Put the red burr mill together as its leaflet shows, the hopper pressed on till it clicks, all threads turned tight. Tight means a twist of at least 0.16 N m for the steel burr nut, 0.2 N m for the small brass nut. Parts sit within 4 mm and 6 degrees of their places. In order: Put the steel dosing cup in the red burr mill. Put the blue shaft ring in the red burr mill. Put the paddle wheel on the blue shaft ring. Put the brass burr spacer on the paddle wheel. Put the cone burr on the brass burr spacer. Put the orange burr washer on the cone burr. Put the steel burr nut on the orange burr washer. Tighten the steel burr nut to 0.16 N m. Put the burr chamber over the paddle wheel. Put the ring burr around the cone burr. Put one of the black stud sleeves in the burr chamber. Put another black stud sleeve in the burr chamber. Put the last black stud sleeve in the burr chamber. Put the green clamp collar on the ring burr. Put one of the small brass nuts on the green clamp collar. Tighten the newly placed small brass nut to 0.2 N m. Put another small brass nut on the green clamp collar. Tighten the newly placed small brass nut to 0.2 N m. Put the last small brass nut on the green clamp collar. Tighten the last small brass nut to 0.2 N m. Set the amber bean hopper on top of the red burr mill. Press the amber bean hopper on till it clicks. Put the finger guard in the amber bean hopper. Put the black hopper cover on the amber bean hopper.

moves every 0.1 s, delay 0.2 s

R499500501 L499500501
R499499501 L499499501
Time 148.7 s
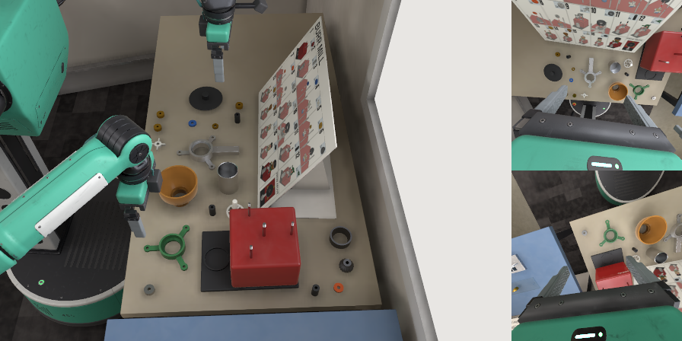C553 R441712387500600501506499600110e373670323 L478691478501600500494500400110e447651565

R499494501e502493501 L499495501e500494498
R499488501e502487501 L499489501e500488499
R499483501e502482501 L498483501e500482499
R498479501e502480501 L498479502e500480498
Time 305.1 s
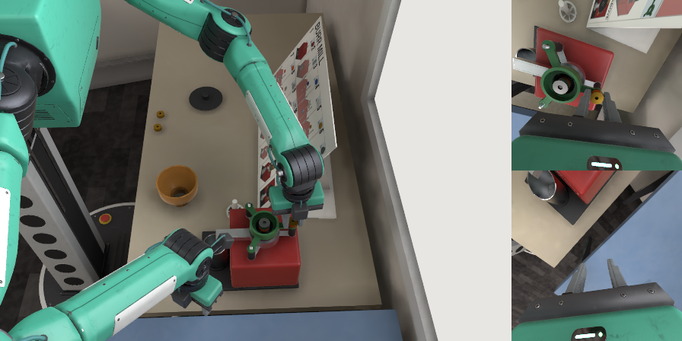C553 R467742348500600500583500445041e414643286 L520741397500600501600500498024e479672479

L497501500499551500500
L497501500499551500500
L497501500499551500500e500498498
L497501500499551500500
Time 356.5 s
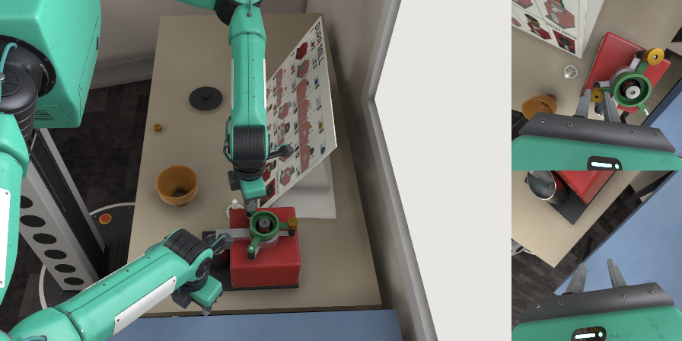C553 R467742348500600500583500445041e414643286 L494741410500600500505500400024e487662499

L498502501500553500500
L498502501500542500500
L498502501500531500500
L498502501500517500500
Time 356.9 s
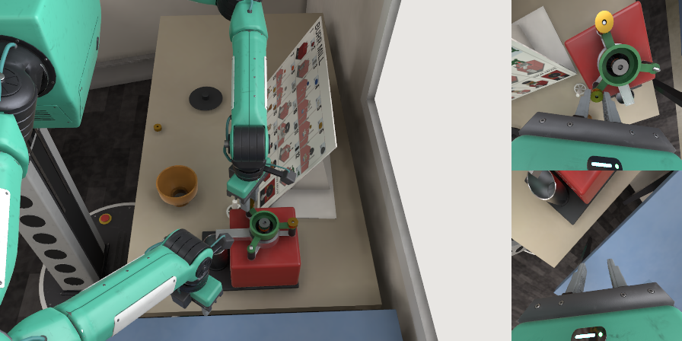C553 R467742348500600500583500445041e414643286 L494741410500600500432500427024e488658498

hold
hold
L499500501500500500500
hold
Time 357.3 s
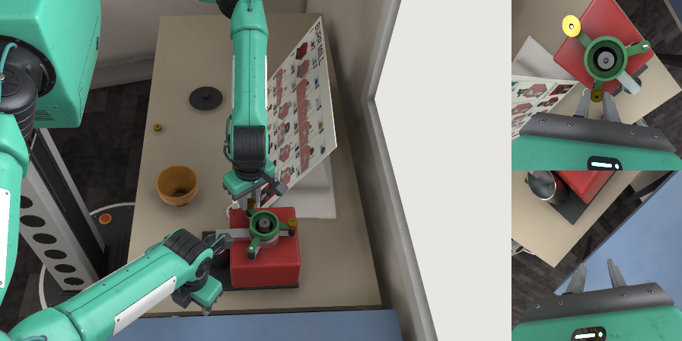C553 R467742348500600500583500445041e414643286 L494741410500600500418500443024e488658498

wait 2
L498501501500488500510
L498501501500475500500
L498501501500461500500
L498501501500451500500
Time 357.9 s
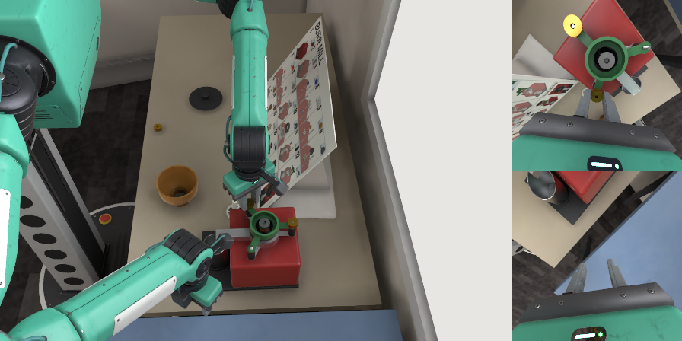C553 R467742348500600500583500445041e414643286 L494741410500600500425500433024e488658498

L498501500500447500500
L499501501500445500500
L499501501500446500500
L499500501500446500500
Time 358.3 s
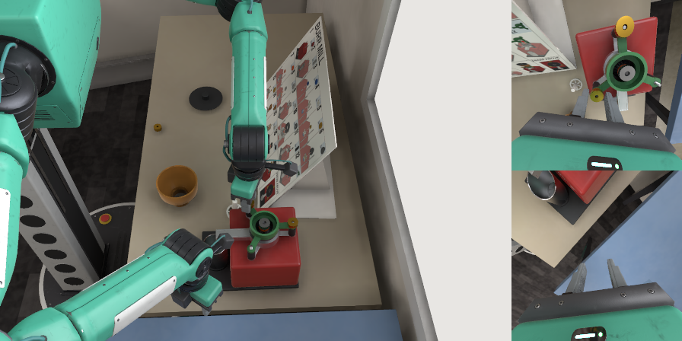C553 R467742348500600500583500445041e414643286 L494741410500600500489500401034e487662499

L499501501500446500500
L499501501500446500500
L500500501500446500500
L499500501500446500500
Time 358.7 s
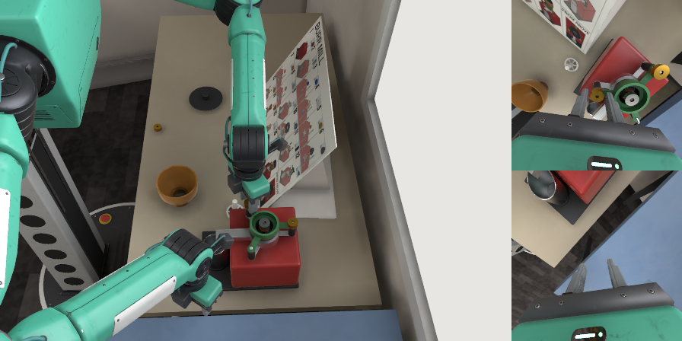C553 R467742348500600500583500445041e414643286 L494741410500600500566500425034e486666500

L499500501500445500500e495514501
L499500501501445500500
L499501501501446500500
L499501500500446500500
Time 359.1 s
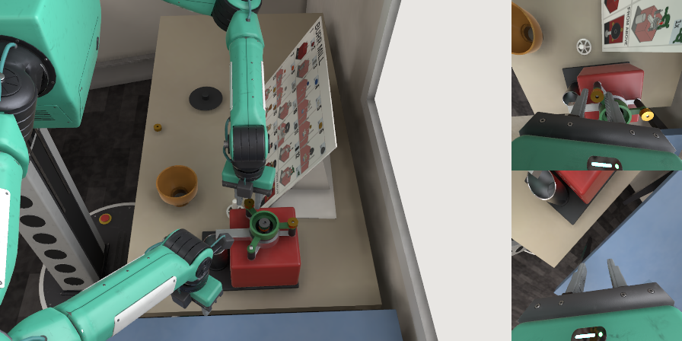C553 R467742348500600500583500445041e414643286 L494741410500600500600500497034e484671501

L499501501500445500500
L499500501500445500500
L499500501500446500500
L499501501501446500500
